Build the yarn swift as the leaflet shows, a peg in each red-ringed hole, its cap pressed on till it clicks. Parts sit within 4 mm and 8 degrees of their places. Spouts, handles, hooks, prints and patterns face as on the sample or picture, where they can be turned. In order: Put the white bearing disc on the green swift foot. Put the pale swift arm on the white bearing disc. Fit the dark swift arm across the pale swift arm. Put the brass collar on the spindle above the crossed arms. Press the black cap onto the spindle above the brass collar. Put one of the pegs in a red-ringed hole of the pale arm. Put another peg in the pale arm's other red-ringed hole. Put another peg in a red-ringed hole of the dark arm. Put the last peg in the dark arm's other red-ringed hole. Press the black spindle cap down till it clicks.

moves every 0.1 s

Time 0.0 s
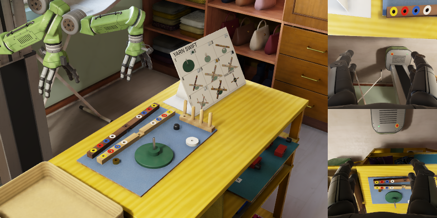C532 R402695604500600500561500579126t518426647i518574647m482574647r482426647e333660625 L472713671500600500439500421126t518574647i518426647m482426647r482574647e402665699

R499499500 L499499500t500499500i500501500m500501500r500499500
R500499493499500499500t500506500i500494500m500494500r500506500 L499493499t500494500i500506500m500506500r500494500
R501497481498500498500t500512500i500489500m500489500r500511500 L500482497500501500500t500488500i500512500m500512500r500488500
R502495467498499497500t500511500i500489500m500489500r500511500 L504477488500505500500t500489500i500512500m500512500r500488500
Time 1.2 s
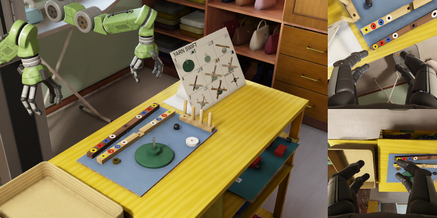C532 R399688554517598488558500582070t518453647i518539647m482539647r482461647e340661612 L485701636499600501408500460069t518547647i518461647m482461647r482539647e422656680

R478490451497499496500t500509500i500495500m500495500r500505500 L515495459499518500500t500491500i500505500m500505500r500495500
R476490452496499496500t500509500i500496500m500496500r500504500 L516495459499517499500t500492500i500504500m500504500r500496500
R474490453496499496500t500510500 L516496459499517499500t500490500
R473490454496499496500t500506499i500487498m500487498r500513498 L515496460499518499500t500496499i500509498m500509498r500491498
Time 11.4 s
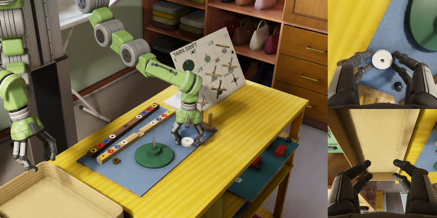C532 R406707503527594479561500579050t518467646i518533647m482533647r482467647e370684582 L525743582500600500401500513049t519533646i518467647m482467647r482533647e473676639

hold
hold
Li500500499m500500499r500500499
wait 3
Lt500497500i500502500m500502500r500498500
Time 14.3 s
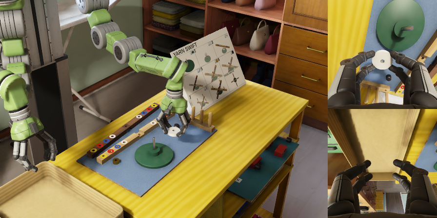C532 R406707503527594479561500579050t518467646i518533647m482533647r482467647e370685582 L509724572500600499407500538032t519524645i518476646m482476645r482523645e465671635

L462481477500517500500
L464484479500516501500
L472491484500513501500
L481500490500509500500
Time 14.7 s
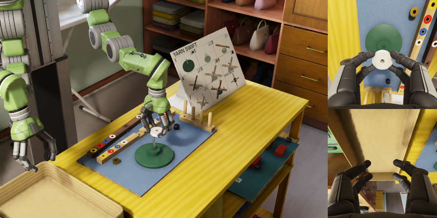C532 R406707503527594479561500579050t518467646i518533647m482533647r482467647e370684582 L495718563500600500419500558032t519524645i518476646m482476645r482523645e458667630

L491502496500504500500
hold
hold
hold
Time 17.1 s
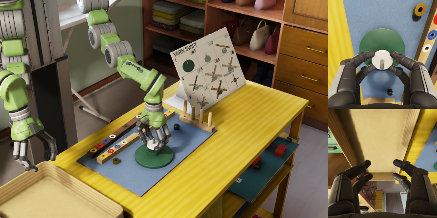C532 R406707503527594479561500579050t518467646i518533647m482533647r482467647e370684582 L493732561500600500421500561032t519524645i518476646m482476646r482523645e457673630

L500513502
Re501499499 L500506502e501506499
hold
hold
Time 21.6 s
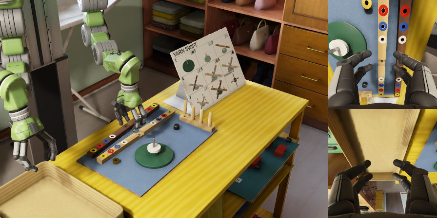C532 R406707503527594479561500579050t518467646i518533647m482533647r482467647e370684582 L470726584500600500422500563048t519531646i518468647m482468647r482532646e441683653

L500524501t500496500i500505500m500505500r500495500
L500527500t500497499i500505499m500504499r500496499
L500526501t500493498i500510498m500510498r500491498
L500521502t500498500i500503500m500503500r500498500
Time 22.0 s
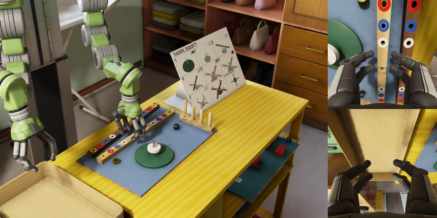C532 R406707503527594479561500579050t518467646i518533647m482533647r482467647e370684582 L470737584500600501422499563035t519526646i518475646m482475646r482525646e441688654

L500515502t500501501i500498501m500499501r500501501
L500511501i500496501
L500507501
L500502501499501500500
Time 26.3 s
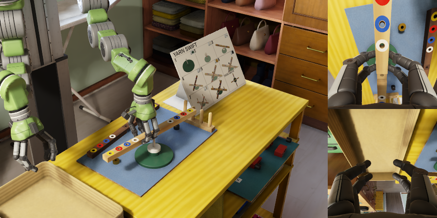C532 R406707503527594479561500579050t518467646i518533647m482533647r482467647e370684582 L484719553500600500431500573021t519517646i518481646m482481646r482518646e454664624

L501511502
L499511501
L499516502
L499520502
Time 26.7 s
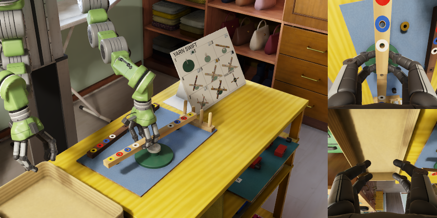C532 R406707503527594479561500579050t518467646i518533647m482533647r482467647e370684582 L484725553501600501431500573021t519517646i518481646m482481646r482518646e454666624

L500519502
L500515503
L500508502
hold
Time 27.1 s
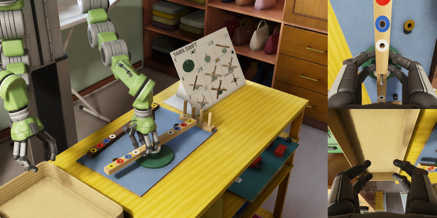C532 R406707503527594479561500579050t518467646i518533647m482533647r482467647e370684582 L484732553501600501431500573021t519517646i518481646m482481646r482518646e454669624

L499499502
hold
Lt500480491i500530486m500531485r500471486
Lt500493498i500511497m500511497r500490497
Lt500501500i500499500m500499500r500501500
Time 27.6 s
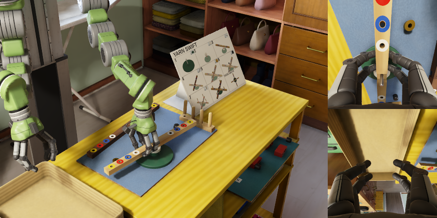C532 R406707503527594479561500579050t518467646i518533647m482533647r482467647e370684582 L484732553501600501431500573022t519518646i518480646m482480647r482519646e453669624

Lt500501500r500501500
Lt500501500i500499500m500499500r500501500
Lt500502500i500499500m500499500r500502500
Lt500505500i500495500m500496500r500505500
Lt500506500i500494500m500495500r500506500
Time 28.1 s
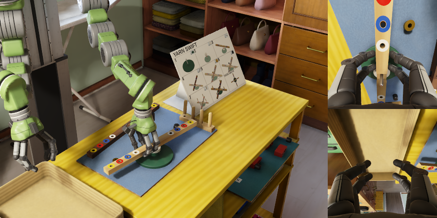C532 R406707503527594479561500579050t518467646i518533647m482533647r482467647e370684582 L484732553501600501431500573031t519523646i518476646m482477647r482523646e453669624

Li500496500r500504500
Li500499500m500498500
Lr500501500
hold
L500497502
L499487503e501498501
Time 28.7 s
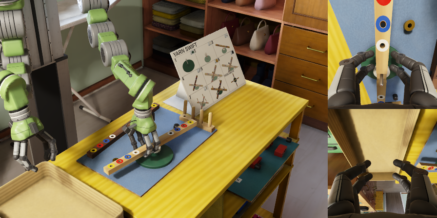C532 R406707503527594479561500579050t518467646i518533647m482533647r482467647e370684582 L484732553501600501431500573037t519526646i518473646m482474647r482526646e453669624

L497477505e499498502
L489473517500498500500
L481476531500495500500
L475488541500494501500
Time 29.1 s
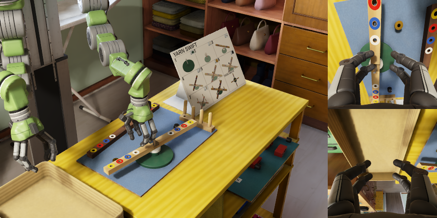C532 R406707503527594479561500579050t518467646i518533647m482533647r482467647e370684582 L480722559501600500429501570037t519526646i518473646m482474647r482526646e450672630

L471499546500493501500
L470505548501493501500
L470507547501493501500
L470507546501493501500
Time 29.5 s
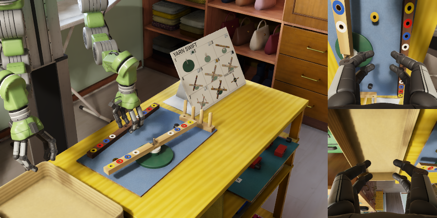C532 R406707503527594479561500579050t518467646i518533647m482533647r482467647e370684582 L468723579501600499422501563037t519526646i518473646m482474647r482526646e441680649

L472506544501493501500e482510541
L477505536501495501500e486508533
L483504527501496501500e490505523
L491503515
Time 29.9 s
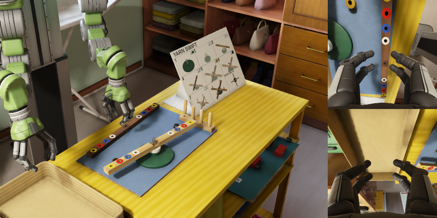C532 R406707503527594479561500579050t518467646i518533647m482533647r482467647e370684582 L458725594501600499418501557037t519526646i518473646m482474647r482526646e434683665

hold
L499500501
hold
hold
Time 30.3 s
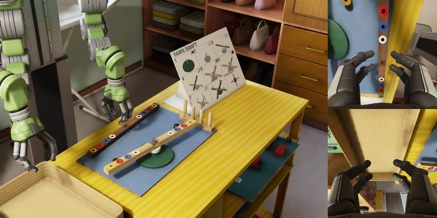C532 R406707503527594479561500579050t518467646i518533647m482533647r482467647e370684582 L457725594500600500417500556037t519526646i518473646m482474647r482526646e434683665

hold
hold
hold
hold
hold
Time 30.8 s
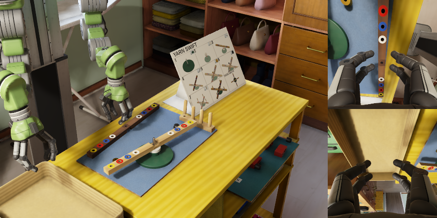C532 R406707503527594479561500579050t518467646i518533647m482533647r482467647e370684582 L457725595500600500417500556037t519526646i518473646m482474647r482526646e434683665

hold
L500501501
hold
hold
hold
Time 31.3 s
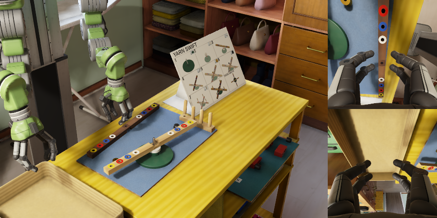C532 R406707503527594479561500579050t518467646i518533647m482533647r482467647e370684582 L457725594500600500417500556037t519526646i518473646m482474647r482526646e434684665

L500508501
L500517501
L500524501
L500527501
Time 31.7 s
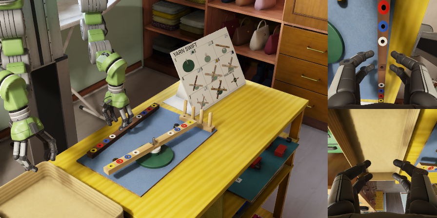C532 R406707503527594479561500579050t518467646i518533647m482533647r482467647e370684582 L457733594500600500417500556037t519526646i518473646m482474647r482526646e434687666

L500525502
L500521502
L500516502
L500512502
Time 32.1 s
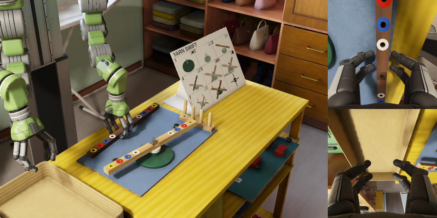C532 R406707503527594479561500579050t518467646i518533647m482533647r482467647e370684582 L457742594500600500417500556037t519526646i518473646m482474647r482526646e433692667

L500506501
hold
L500499501
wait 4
Lt500495500i500505500m500505500r500495500
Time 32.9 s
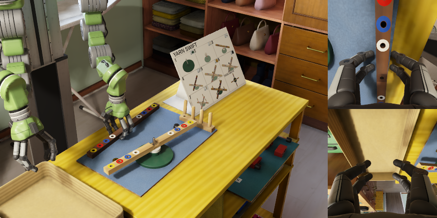C532 R406707503527594479561500579050t518467646i518533647m482533647r482467647e370684582 L457743594500600500417500556037t519526646i518474646m482474647r482526646e433693667

hold
Lm500505500
Lt500495500i500504500m500506500r500495500
Li500504500m500505500r500496500
Lt500501500i500504500m500501500r500495500
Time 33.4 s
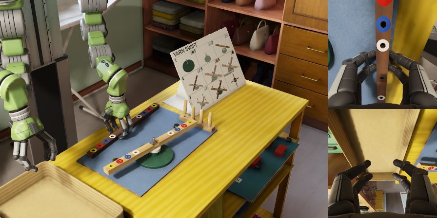C532 R406707503527594479561500579050t518467646i518533647m482533647r482467647e370684582 L457743594500600500417500556025t519521647i518479647m482479647r482520647e433693667

Lt500495498i500507498m500508497r500493498
Lt500484494i500521491m500524490r500478491
Lt500474488i500534482m500536481r500466482
Lt500472486i500537479m500539477r500462478
Lm500539478
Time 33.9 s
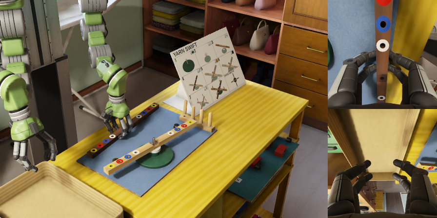C532 R406707503527594479561500579050t518467646i518533647m482533647r482467647e370684582 L457743594500600500417500556021t519518646i518481646m482481646r482518646e433693667

Lt500474487r500463479
hold
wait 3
L500493501
L500482501
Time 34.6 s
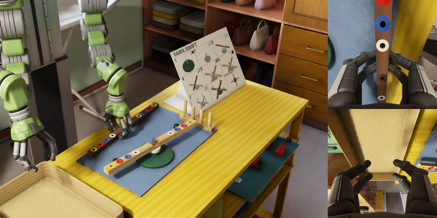C532 R406707503527594479561500579050t518467646i518533647m482533647r482467647e370684582 L457741594500600500417500556021t519518646i518481646m482481646r482518646e433692667

L502472500500503500500
L505466498500509500500
L507469495500514500500
L509478493501517500500e507491486
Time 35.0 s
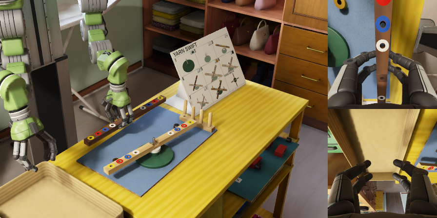C532 R406707503527594479561500579050t518467646i518533647m482533647r482467647e370684582 L459729592500600499427500568021t519518646i518481646m482481646r482518646e435686664

L510485492501518500500
L510489492500518500500
L509491493500518500500e506493490
L509494493500518499500e505493490
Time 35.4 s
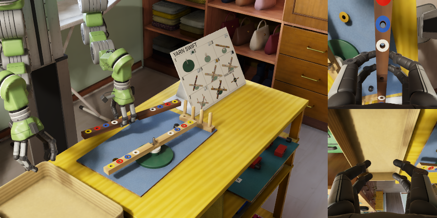C532 R406707503527594479561500579050t518467646i518533647m482533647r482467647e370684582 L464725588500600500447500585021t519518646i518481646m482481646r482518646e437684659

L509495493500518499500e506494489
L510495493500518500500e506496489
L510494493500517500500e507496490
L510495493499518499500e506496490
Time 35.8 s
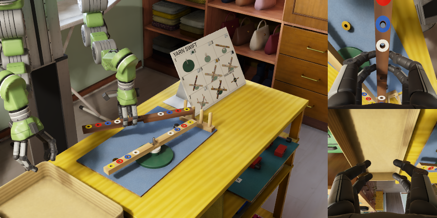C532 R406707503527594479561500579050t518467646i518533647m482533647r482467647e370684582 L468723585500600500472500596021t519518646i518481646m482481646r482518646e440681654

L509495493499518499500e506495490
L509495493500518500500e506494490
L509494493500518500500
L509494493499518500500
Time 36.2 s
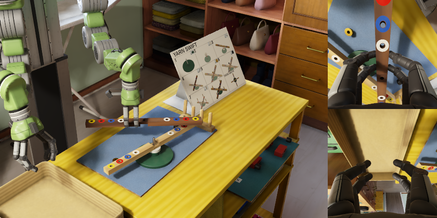C532 R406707503527594479561500579050t518467646i518533647m482533647r482467647e370684582 L472721581500600500499500600021t519518646i518481646m482481646r482518646e443679650

L509495493500517499500
L509495493500517499500
L509495493500518500500
L510495493499518500500e507495489
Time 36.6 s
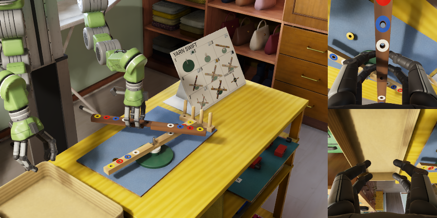C532 R406707503527594479561500579050t518467646i518533647m482533647r482467647e370684582 L476719577500600501525500597021t519518646i518481646m482481646r482518646e445678646

L510494493499518499500e507494491
L509494493500518499500
L509495493500518500500
L509496493499518500500
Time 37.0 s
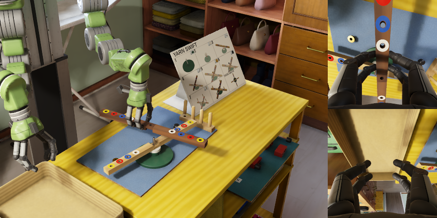C532 R406707503527594479561500579050t518467646i518533647m482533647r482467647e370684582 L480718574500600501550500586021t519518646i518481646m482481646r482518646e448675642

L509497493499518500500
L509497493500517499500
L508499495500515499500
L506503497499511500500
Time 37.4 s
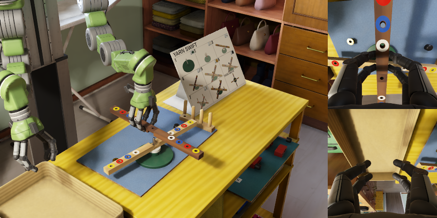C532 R406707503527594479561500579050t518467646i518533647m482533647r482467647e370684582 L484718570500600501569499572021t519518646i518481646m482481646r482518646e451675638

L503504499499507500500
L501501500
hold
hold
hold
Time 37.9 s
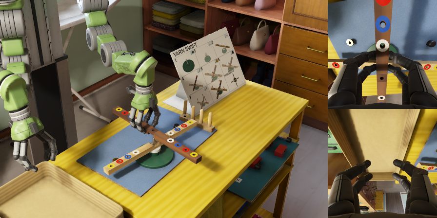C532 R406707503527594479561500579050t518467646i518533647m482533647r482467647e370684582 L484719570500600500572500569021t519518646i518481646m482481646r482518646e452676637

L500499502
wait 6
L500498502
hold
hold
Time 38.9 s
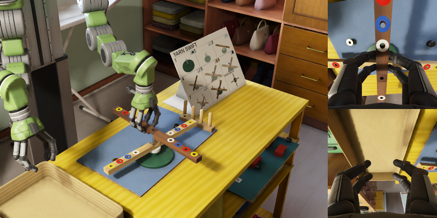C532 R406707503527594479561500579050t518467646i518533647m482533647r482467647e370684582 L485718570500600500572500569021t519518646i518481646m482481646r482518646e452676637

hold
L500503501
L500508501499501500500
L500509501
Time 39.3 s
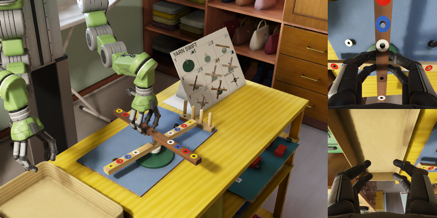C532 R406707503527594479561500579050t518467646i518533647m482533647r482467647e370684582 L485721570500600500573500569021t519518646i518481646m482481646r482518646e452677637

L500509502
L500512502
L500515502
L500515501
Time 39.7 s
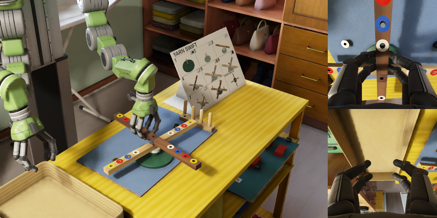C532 R406707503527594479561500579050t518467646i518533647m482533647r482467647e370684582 L485727570500600500573500568021t519518646i518481646m482481646r482518646e451680638

L501513502
L500507503
L499502503
L498500502
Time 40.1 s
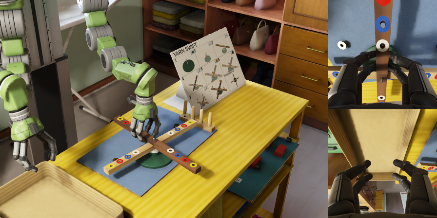C532 R406707503527594479561500579050t518467646i518533647m482533647r482467647e370684582 L485730570500600499573500568021t519518646i518481646m482481646r482518646e451682639

L497500501
L498500500
L499500500
L501499501
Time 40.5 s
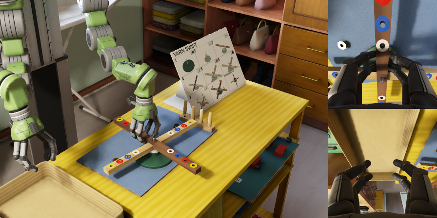C532 R406707503527594479561500579050t518467646i518533647m482533647r482467647e370684582 L485730569500600500573500569021t519518646i518481646m482482646r482518646e451682638

L502499502
L501502503
L499504502
L498504502
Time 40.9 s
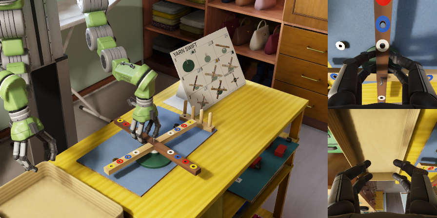C532 R406707503527594479561500579050t518467646i518533647m482533647r482467647e370684582 L485732570500600500573500568021t519518646i518481646m482481646r482518646e451683638

L499502502
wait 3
Lt500487495i500520492m500521492r500480492
Lt500501500i500501500m500501500r500499500
Li500499500m500499500r500501500
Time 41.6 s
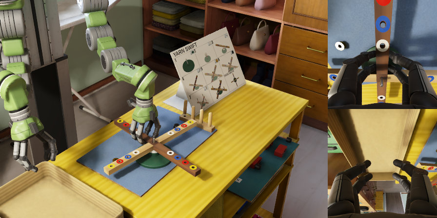C532 R406707503527594479561500579050t518467646i518533647m482533647r482467647e370684582 L485732570500600499573500569023t519519646i518481646m482481647r482519646e451683639

Lt500501500i500499500m500499500r500501500
Lt500501500i500498500m500499500r500501500
Lt500502500i500498500m500498500r500502500
Lt500505500i500495500m500494500r500505500
Lt500505500i500496500r500505500
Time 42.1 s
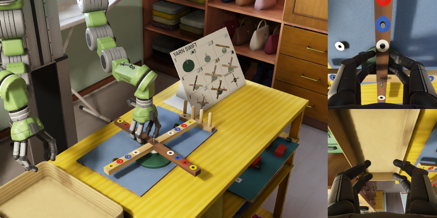C532 R406707503527594479561500579050t518467646i518533647m482533647r482467647e370684582 L485732570500600499573500569032t519524646i518476646m482476647r482524647e451683639

Lm500496500
L500500501
hold
hold
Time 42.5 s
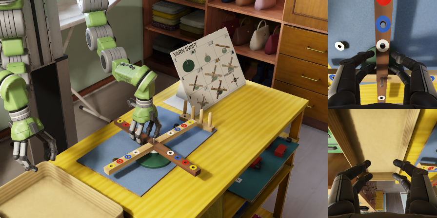C532 R406707503527594479561500579050t518467646i518533647m482533647r482467647e370684582 L485732570500600499573500569036t519526646i518474646m482473647r482526647e451683639

L499494501
L498485500
L492480495e499491493
L482480486e495489486
